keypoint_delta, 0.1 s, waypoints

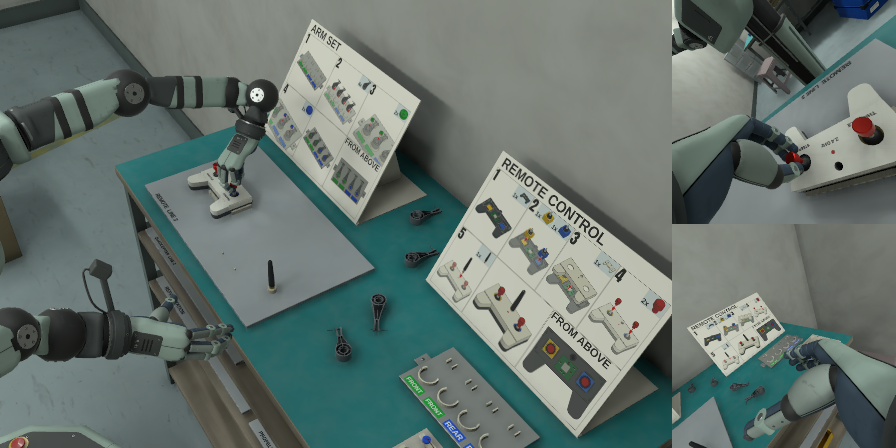R -196 836 749, 42 40 81, 85 13 -51, 81, tips 13 -10 103, 18 89 104, 3 90 105, -11 90 102. L -219 1036 1309, 0 100 -1, 58 1 81, 10, tips 12 -27 105, 20 -50 106, 5 -50 106, -8 -34 52. Base. Camera 1099, 0 66 75, 100 0 0

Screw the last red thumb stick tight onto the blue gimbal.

R499500501501499499501499499 L500501500494500491505500508t501496498i499505498m500502499r500500502 B500500500
